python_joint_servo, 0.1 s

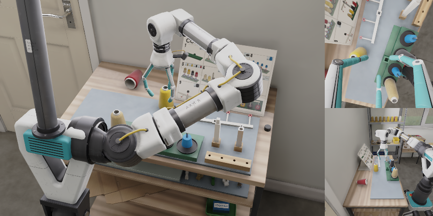R joints 132 55 -106 108 -71 94 66, 493 -206 177, -1 0 -100, -97 25 1, 74, tips 0 -43 200, 37 22 199, -38 22 199. Torso joints 196. Base. Camera -555 -522 1103, 70 22 -68, 26 -96 -4
arm.servo_j([2.305, 0.957, -1.849, 1.886, -1.239, 1.642, 1.147])
arm.gripper.move(0.074)
arm.move_thumb(0.000, -0.043, 0.200)
arm.move_index(0.037, 0.022, 0.199)
arm.move_middle(-0.038, 0.022, 0.199)
torso.move(0.196)
base.move(0.000, 0.000, 0.000)

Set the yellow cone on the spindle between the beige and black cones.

arm.servo_j([2.241, 0.842, -1.862, 1.697, -1.267, 1.597, 1.006])
arm.move_index(0.038, 0.022, 0.199)
torso.move(0.197)
